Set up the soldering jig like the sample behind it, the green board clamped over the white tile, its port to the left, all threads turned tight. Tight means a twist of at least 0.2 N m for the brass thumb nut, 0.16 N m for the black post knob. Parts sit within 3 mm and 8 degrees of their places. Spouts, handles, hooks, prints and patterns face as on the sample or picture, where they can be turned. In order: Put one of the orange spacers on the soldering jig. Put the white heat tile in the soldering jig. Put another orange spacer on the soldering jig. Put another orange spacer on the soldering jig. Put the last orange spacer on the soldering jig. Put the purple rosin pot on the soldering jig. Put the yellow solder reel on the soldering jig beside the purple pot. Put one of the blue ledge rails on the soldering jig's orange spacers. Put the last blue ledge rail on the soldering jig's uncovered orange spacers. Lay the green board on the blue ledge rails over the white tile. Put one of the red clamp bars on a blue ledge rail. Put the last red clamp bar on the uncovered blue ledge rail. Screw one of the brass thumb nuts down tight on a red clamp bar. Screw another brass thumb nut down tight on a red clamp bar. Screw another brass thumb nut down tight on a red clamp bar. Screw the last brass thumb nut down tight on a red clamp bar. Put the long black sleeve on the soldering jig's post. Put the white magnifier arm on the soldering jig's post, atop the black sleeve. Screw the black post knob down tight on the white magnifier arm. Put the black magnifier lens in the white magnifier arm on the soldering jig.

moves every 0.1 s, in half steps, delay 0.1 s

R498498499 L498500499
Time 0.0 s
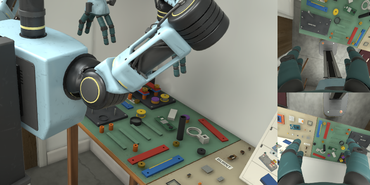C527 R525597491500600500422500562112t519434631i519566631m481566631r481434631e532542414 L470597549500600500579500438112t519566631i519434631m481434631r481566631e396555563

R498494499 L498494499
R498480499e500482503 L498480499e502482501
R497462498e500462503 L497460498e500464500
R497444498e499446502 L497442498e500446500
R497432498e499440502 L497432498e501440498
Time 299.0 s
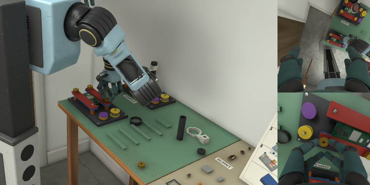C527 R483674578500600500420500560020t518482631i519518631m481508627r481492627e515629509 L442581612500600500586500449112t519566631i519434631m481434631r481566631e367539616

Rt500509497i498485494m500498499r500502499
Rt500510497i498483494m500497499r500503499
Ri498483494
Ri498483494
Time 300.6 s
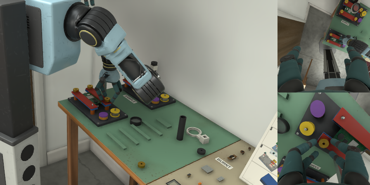C527 R481674578500600500402500518033t518476631i519525631m481522630r481478630e518626511 L442581612500600500586500449112t519566631i519434631m481434631r481566631e367539616

R487500490500342500500
R490498490500342500500
R491498488500342500500
R494498488498342499500
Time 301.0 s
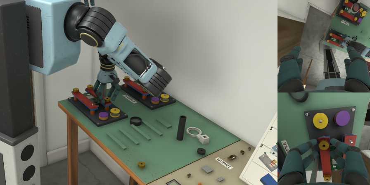C527 R479674577500600500422500437033t518476631i519524631m481524631r481476631e523620514 L442581612500600500586500449112t519566631i519434631m481434631r481566631e367539616

R497498488500342500500
R497498488500342500500
R500500487500342500500
R503500487500342500500
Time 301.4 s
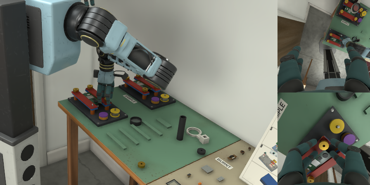C527 R478674575500600500498500400033t518476631i519524631m481524631r481476631e527615516 L442581612500600500586500449112t519566631i519434631m481434631r481566631e367539616

R504500488500342500500
R507498491500342500500
R509498492500342500500
R509498495500342500500
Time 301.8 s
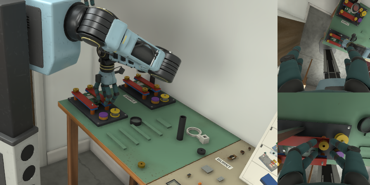C527 R479674573500600500575500433033t518476631i519524631m481524631r481476631e531609518 L442581612500600500586500449112t519566631i519434631m481434631r481566631e367539616

R511500496500342500500
R511500499500342500500
R510500500500342500500
R512498501500342500500
